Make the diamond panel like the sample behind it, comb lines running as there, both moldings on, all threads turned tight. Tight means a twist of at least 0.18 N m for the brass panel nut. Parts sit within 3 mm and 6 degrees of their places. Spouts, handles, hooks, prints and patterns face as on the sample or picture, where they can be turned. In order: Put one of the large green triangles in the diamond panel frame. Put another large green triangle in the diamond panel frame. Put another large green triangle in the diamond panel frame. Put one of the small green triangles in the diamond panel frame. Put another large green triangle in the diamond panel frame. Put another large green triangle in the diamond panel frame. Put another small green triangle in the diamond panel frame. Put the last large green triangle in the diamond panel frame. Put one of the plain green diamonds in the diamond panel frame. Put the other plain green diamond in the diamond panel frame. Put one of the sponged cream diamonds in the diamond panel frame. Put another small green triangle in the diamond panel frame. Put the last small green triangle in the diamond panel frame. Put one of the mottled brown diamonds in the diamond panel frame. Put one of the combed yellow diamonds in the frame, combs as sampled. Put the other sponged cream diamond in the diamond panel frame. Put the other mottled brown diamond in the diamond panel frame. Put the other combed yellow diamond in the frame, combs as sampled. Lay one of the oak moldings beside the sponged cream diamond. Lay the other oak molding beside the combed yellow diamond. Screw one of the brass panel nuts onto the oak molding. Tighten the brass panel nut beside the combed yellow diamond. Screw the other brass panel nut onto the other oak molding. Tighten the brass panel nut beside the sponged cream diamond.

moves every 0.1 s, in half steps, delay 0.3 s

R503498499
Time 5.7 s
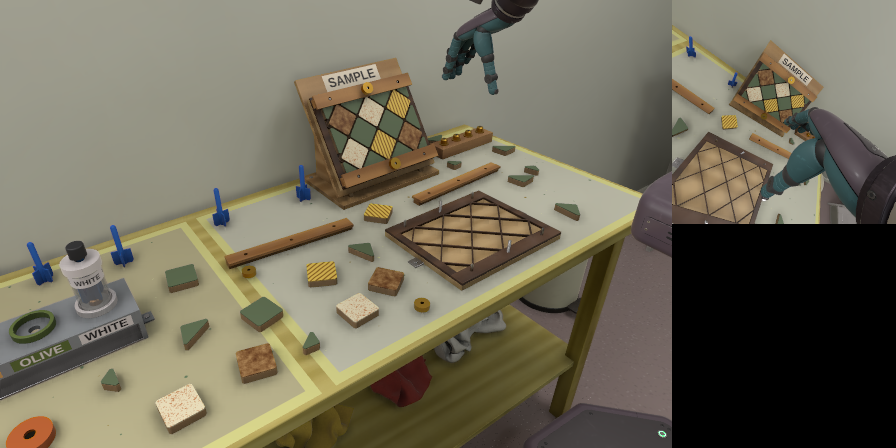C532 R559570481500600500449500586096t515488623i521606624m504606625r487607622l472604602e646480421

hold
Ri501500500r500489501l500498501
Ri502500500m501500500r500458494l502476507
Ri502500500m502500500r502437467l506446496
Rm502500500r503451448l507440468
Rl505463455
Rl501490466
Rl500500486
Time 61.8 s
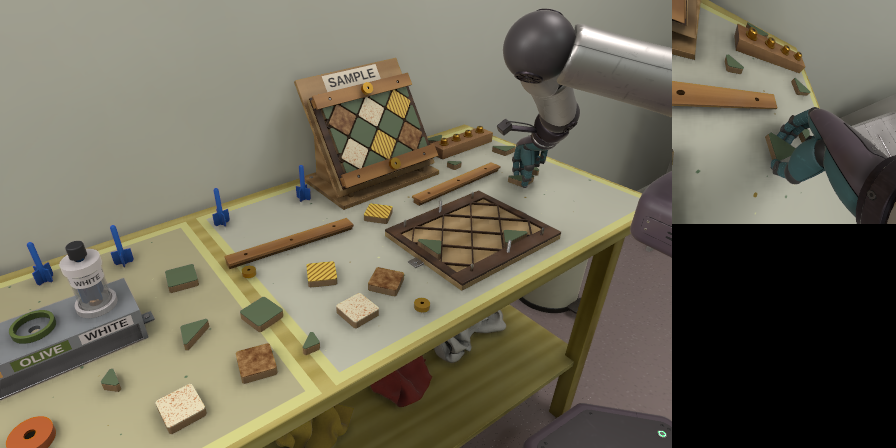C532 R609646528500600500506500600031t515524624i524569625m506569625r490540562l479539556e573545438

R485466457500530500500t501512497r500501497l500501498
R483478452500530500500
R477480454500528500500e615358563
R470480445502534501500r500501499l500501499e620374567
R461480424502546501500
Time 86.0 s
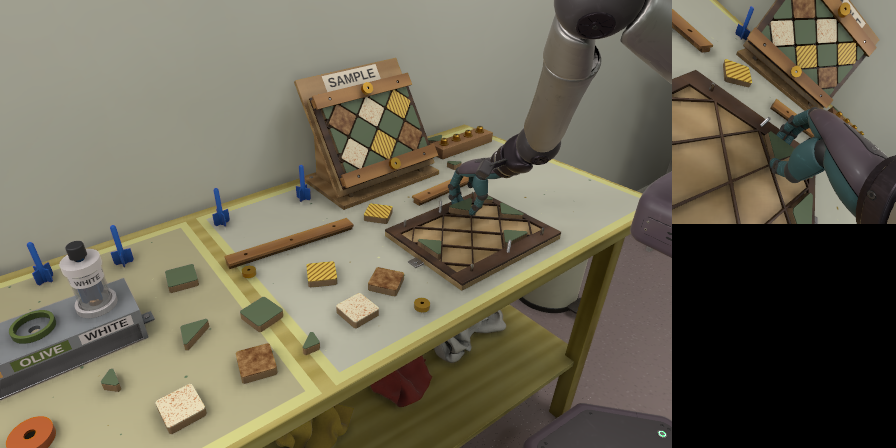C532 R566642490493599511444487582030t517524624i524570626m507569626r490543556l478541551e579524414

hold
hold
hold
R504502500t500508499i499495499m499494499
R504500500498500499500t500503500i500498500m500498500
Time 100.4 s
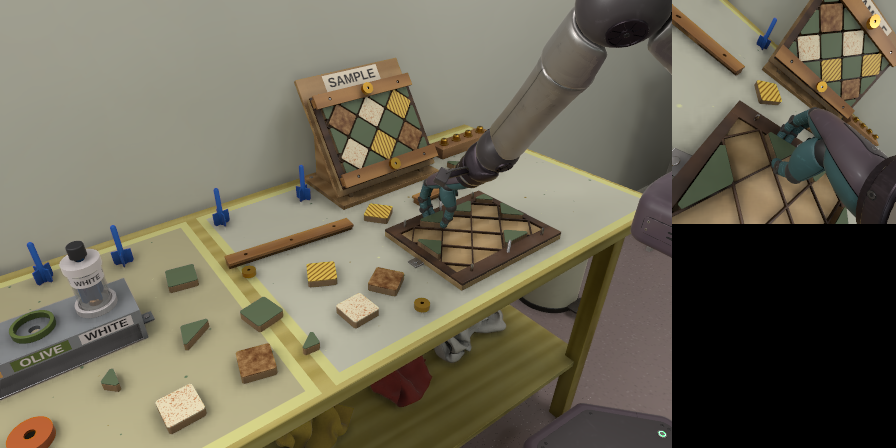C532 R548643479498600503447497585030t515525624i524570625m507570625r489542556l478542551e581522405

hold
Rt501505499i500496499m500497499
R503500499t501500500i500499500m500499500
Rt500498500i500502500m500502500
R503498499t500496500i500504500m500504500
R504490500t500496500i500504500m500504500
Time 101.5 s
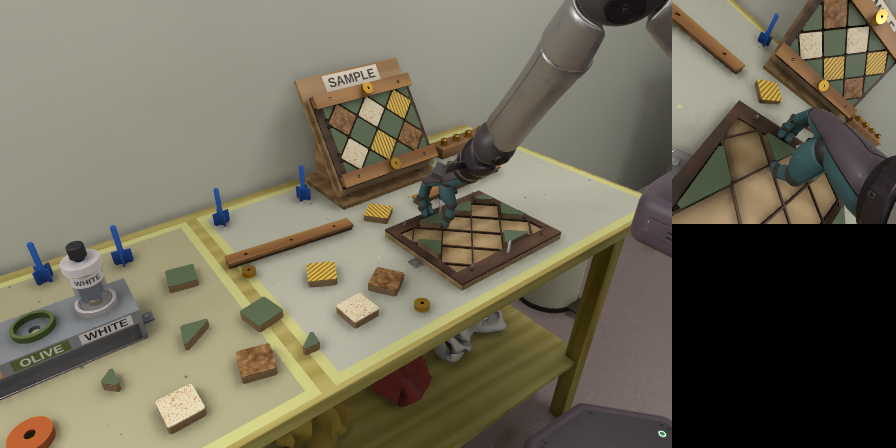C532 R548639479499600501449499586041t515519624i524575625m507575625r490541557l478541552e583518407

R536438605500526500500r500500502l501498503
R542458622500528500500r500500502
R547478631500530500500r500500502l500500502
R547488635500530500500r500500502
R547494635500530500500r500500502
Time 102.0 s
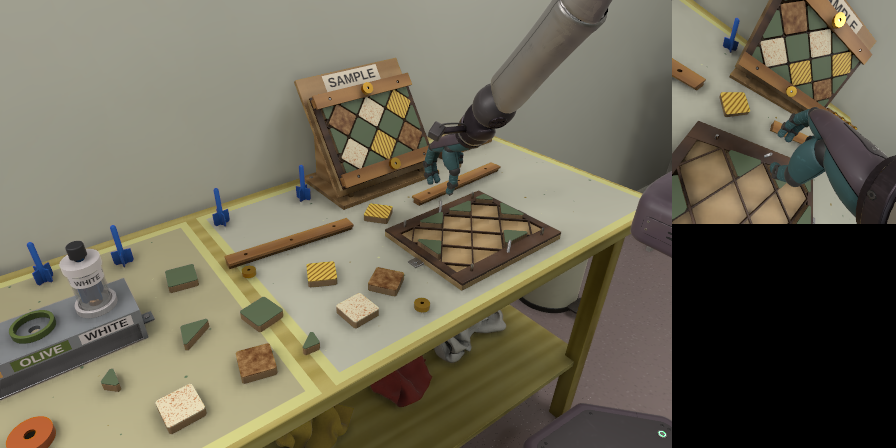C532 R553626495500600501462499593042t514519624i524575625m507575625r490540563l479538557e591506420

R547498635499530502500l501501501
R547500635499530502500
R549502636500530500500
R547508635500528500500
R545518630500528500500e514546598
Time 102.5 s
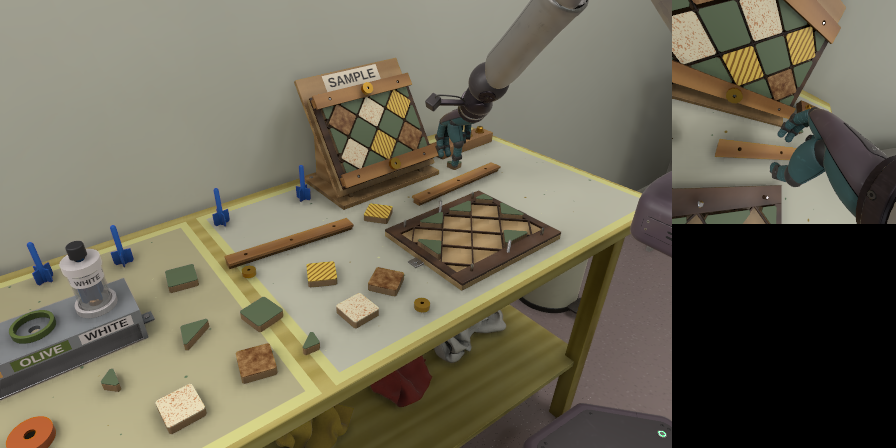C532 R563625523500600501483499599042t514519624i524575625m507575625r490540566l479539559e594508441

R540536615500526500500
R536554594500524500500
R524564564500520500500
R515562538502516501500
R509550516
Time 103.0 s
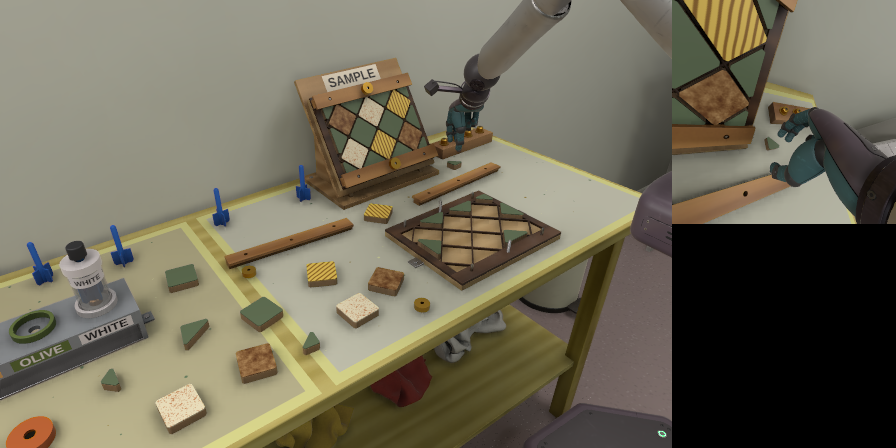C532 R572631549500600500503500600042t514519624i524575625m507575625r490540566l479539559e596518461

R505536504
hold
hold
hold
R502500501
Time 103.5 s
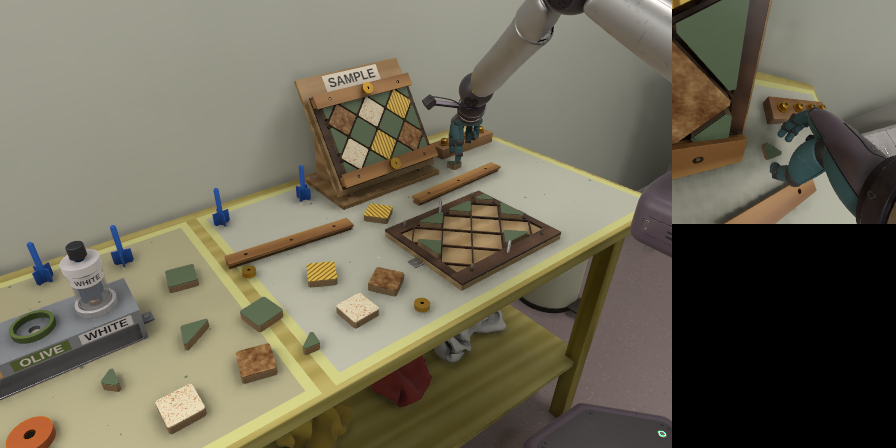C532 R573641554500600500510500599042t514519624i524575625m507575625r490540566l479539559e593528465

hold
hold
R503498499
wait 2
R503504499500502500500t501502500i499499500m500499500
R501510498t501506500i499497500m499497500r500500499l500500499
R499518497t500501500i500499500m500499500r501500500l500499500
R499522497t500505500i500497500m500497500r500500499l500500499
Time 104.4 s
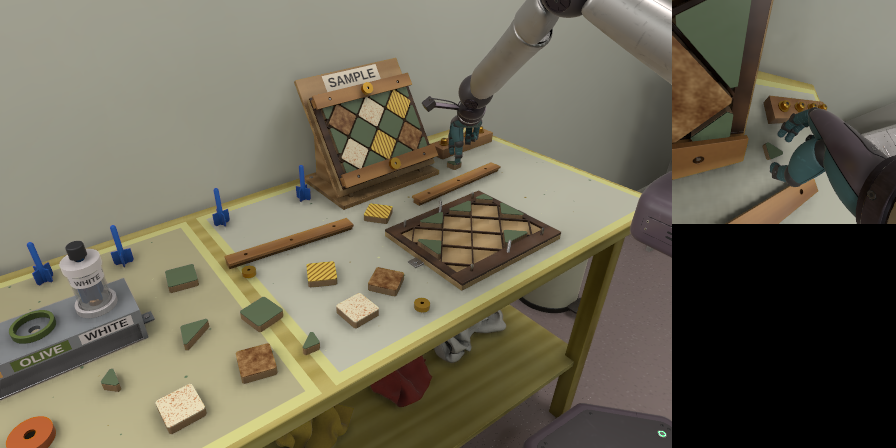C532 R573641554500600501510499599042t514519624i524575625m507575625r490540566l479539559e592528465

R499522497499500502500t500501500i500499500m500499500r500500501l500500501
R501516498t500505499i500497499m500497499r500500499l500500499
R500508500t500501500i500499500m500499500r500500501l500500501
Rt500498500
R503500499t500497501
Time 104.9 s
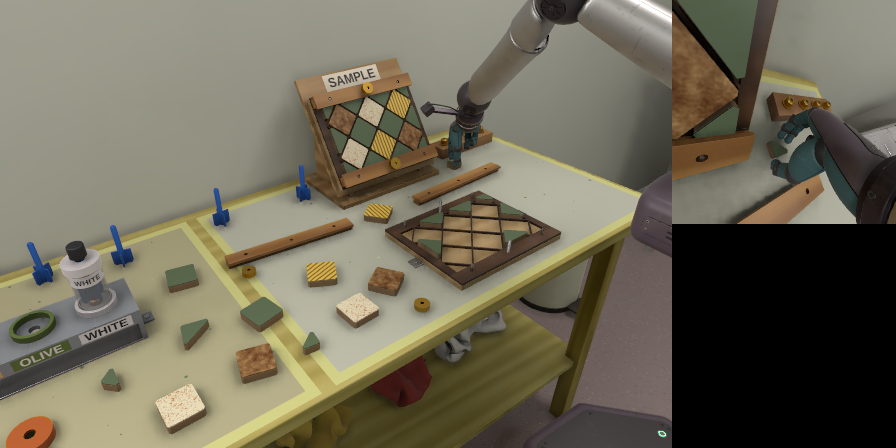C532 R573646554500600500511500599032t515524624i523571625m506572625r490540566l479539559e591532465

hold
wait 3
Rt500506500i500495500m500495500
R503500499
Rt500505500i500495500m500495500
Rt500505500i500495500m500495500
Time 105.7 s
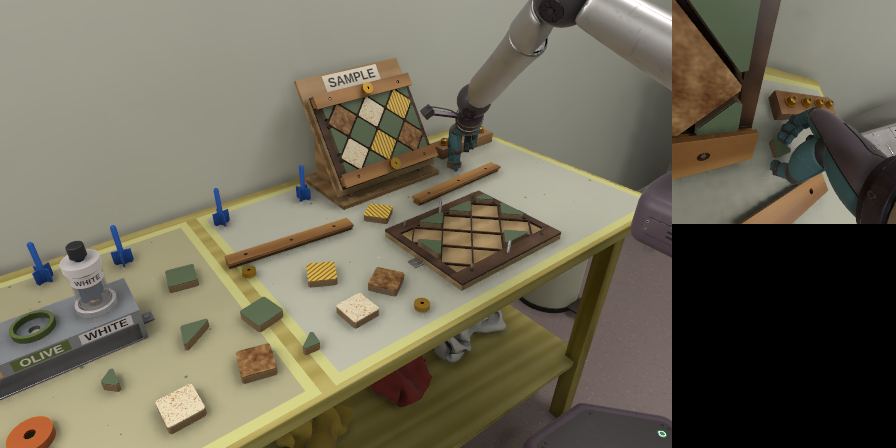C532 R573646554500600500511500599032t515524625i524570625m506570625r490540566l478539560e591532465

Rt500504500i500495500m500495500
Rt500502500i500495500m500495500
Rt500504499i500499499m500499499
Rt501509497i499498498m500498498r500500498l500500498
Rt501513496i499496498m499496498r500500497l501500497
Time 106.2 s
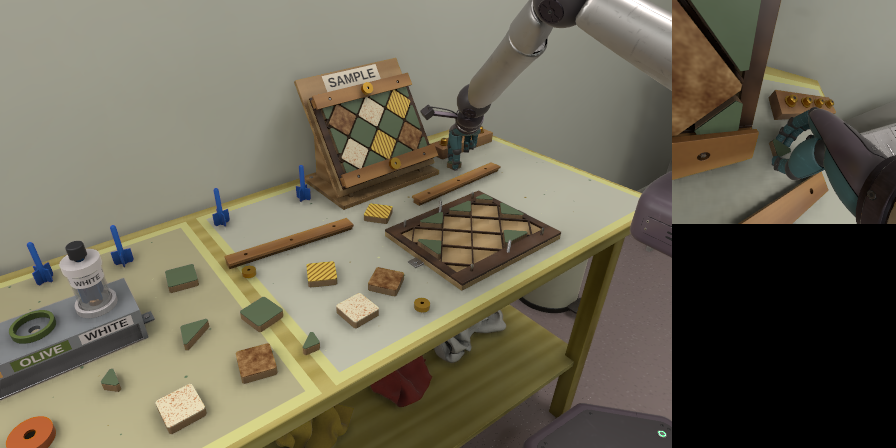C532 R573646554500600500511500599020t515529625i524563626m507563626r490540566l478539560e591532465

Rr500500497
R503494499i499494499r500500497l501501497
R503484499500496500500t501510498m500494498r500500497
R504468491500490500500r500500497l500500498
R509452478500480500500r500500497l500500498
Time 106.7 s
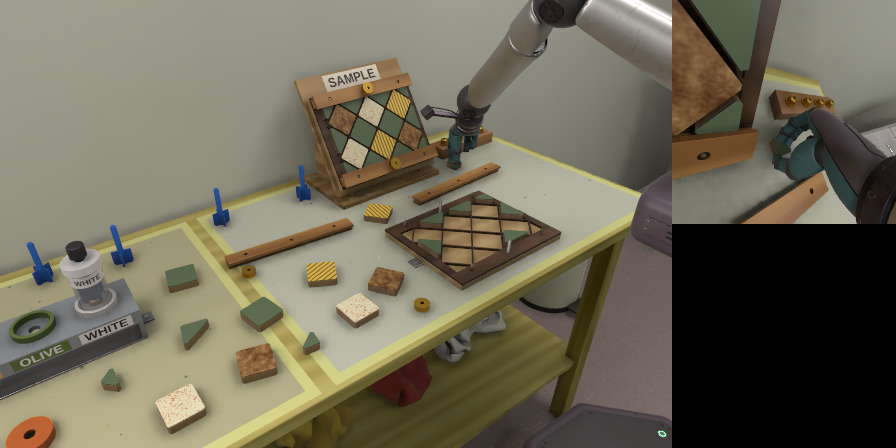C532 R573646554500600500511500599018t515531624i523564625m506564625r490540563l479539557e591532465

R519448454500468500500
R528450425500456500500t500511497m500495498r500501497l500501498
R536462398500446500500
R539476380500440500500
R544488373500438500500r500501499l500501499
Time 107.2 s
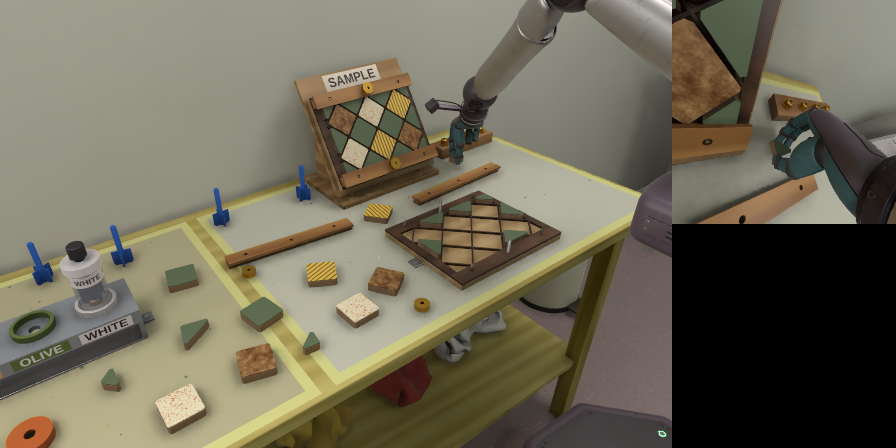C532 R574639549500600500498500600018t515530625i523563625m506563625r490540559l479540553e596521462

R546494370500436500500e535446473
R546498370497434501500e533456477
R546500370497434501500r499501499e529462481
R546500368497434501500
R546500370498434499500
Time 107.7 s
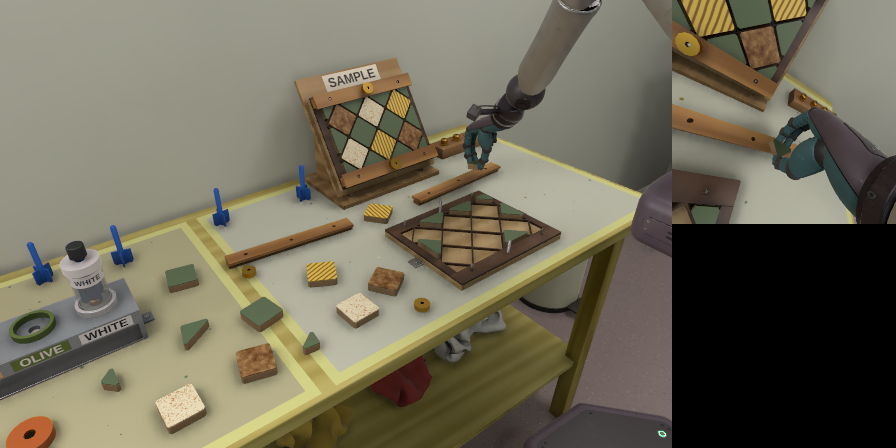C532 R582635524500600501456499590018t515530624i523563625m506563625r490542557l478541552e602507455

R546500370500436500500
R545502372498436499500
R545502378497440501500
R541504387497444501500e506496500
R537508403499452502500
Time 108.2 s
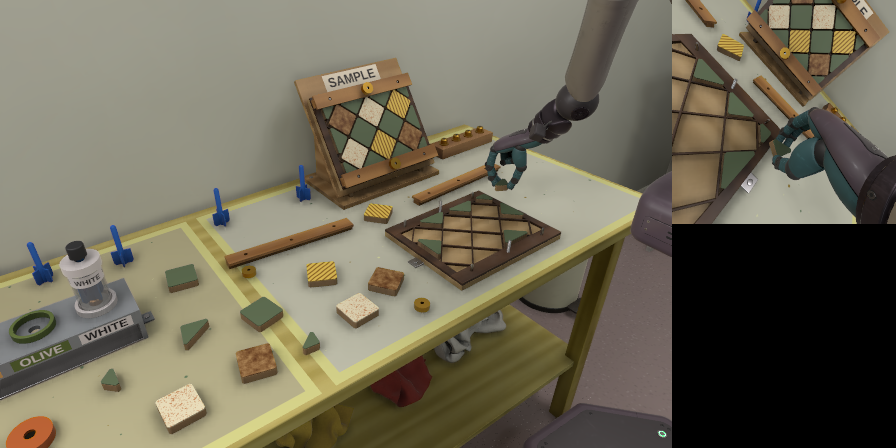C532 R591635497500600501420500560018t515530624i523563625m506563625r490542556l478542551e607501451

R530512419500460500500
R524516441500470500500
R516520461498482499500
R511522478498490499500
R506520491
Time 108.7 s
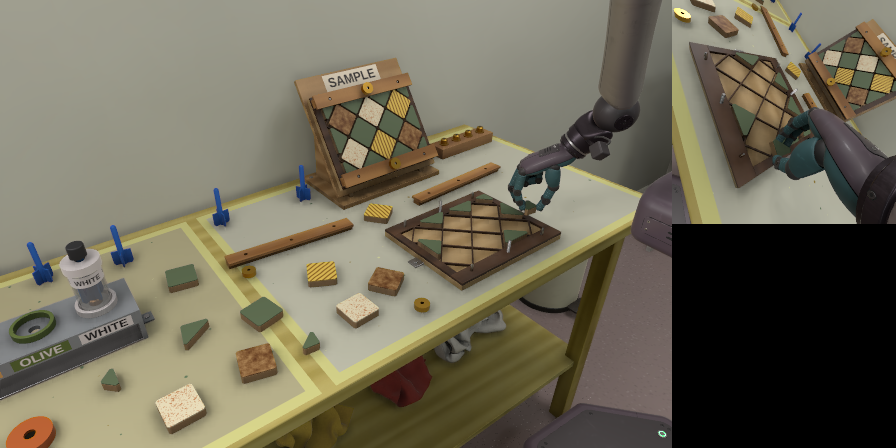C532 R598637474500600501403499525018t515530624i523563625m506563625r490542556l478542551e607502452

R503516497
hold
hold
hold
hold
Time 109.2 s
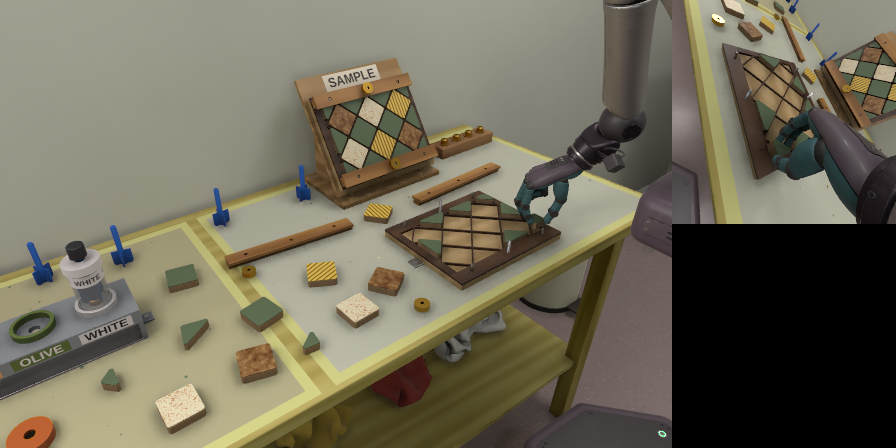C532 R599640471500600500402500520018t515530624i523563625m506563625r490542556l478542551e604506455

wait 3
R504500500502500512500
R507500499506500524500
R510504497506500533500
R512506498506500533500
R509508499506500524500
R507508499
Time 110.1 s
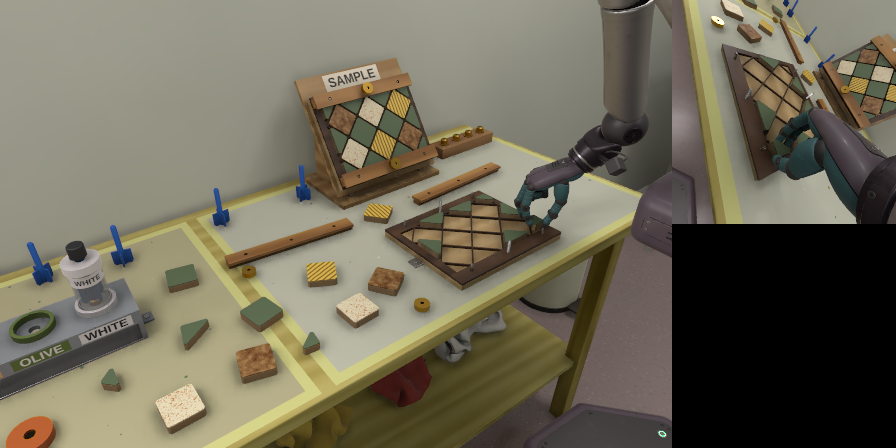C532 R599641471490599502403490520018t515530624i523563625m506563625r490542556l478542551e604510461

R507506499
R508504497
R507504499498500495500
R504504500496500488500
R498506499494500476500t501508498i500493498m499493497r500501499l500500499
